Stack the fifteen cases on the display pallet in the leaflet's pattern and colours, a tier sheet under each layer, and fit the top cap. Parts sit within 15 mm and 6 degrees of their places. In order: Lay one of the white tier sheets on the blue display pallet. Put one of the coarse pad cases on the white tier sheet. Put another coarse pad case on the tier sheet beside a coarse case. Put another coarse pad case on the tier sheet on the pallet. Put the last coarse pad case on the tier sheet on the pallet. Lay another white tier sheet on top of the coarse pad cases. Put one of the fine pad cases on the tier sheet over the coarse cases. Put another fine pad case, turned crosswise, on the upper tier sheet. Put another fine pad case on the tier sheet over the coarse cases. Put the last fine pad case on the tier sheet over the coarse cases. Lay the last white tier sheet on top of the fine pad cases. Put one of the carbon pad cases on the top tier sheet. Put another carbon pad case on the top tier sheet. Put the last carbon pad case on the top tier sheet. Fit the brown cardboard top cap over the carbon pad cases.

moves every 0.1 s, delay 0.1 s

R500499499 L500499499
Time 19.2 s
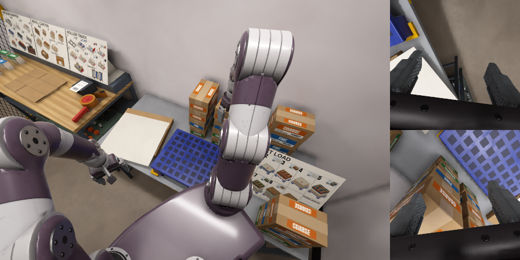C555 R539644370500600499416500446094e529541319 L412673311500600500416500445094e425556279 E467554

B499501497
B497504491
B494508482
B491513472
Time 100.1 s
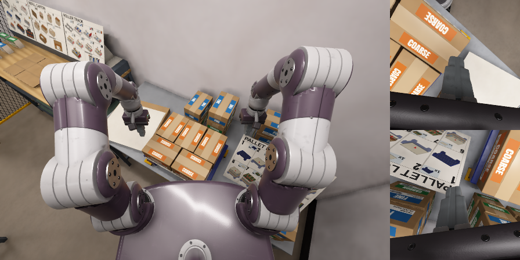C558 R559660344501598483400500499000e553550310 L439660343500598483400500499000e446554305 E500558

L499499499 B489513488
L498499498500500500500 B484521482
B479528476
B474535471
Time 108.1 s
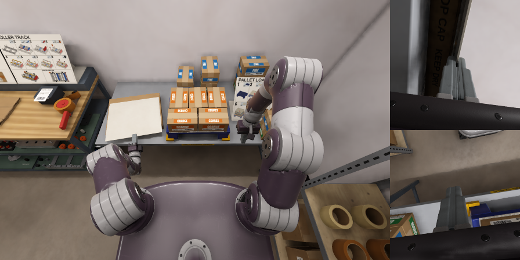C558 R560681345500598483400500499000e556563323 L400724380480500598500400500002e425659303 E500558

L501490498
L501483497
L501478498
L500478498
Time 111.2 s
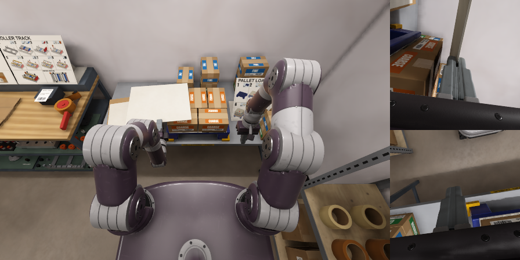C558 R560682345500598483400500499000e556564324 L456680378490501599500400501002e461611315 E500558

L555499498501504500500
L555499498500504500500
L555498498500504500500
L555499497500504500500
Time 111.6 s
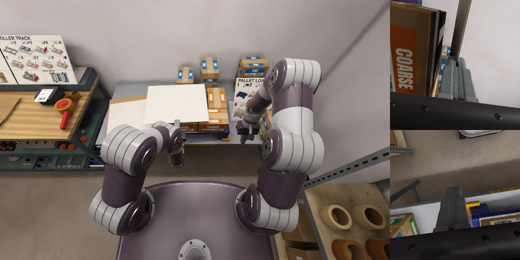C558 R560682345500598483400500499000e555564324 L480680377495500600500400500002e479612311 E500558

L553500497500504500500
L546503498500503500500
L536508499500503500500
L522513499
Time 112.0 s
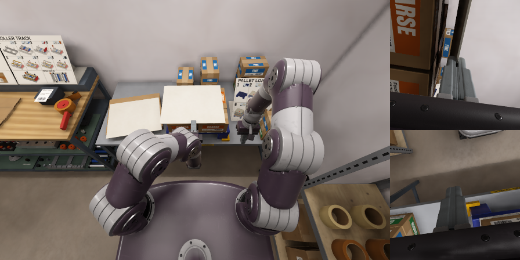C558 R560682345500598483400499499000e555564324 L500682377498500600500400500002e491615306 E500558

L510514499
L503508498
hold
L498499499
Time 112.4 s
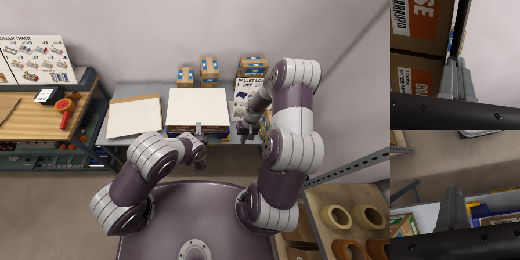C558 R560682345500598483400499499000e555564324 L504686376500501600500400501002e493619305 E500558

hold
hold
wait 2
L498499499
hold
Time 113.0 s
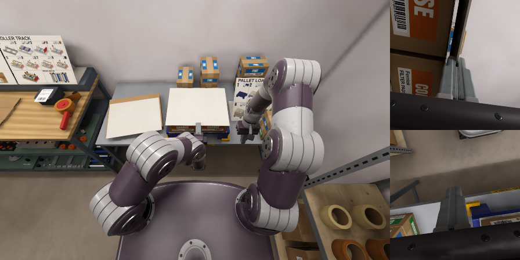C558 R560682345500598483400499499000e555564324 L503686377500501600500400501002e492619306 E500558

hold
hold
L501502499
L502505498
L502506498
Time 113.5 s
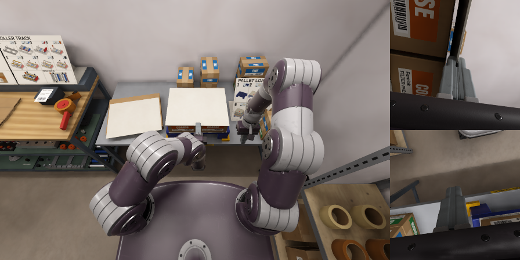C558 R560682345500598483400499499000e555564324 L504687377499500600500400500002e493621306 E500558

L501504499500499500519
L501502499
hold
hold
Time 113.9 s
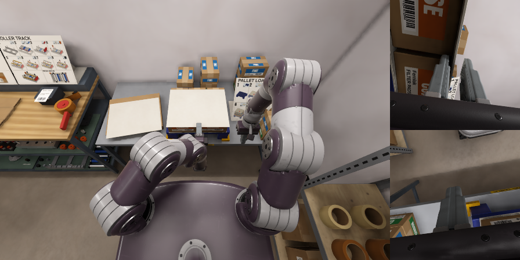C558 R560682345500598483400499499000e555564324 L505689376498501600500400500021e493622305 E500558

L499499498
L499499494
L499499489
L499499486
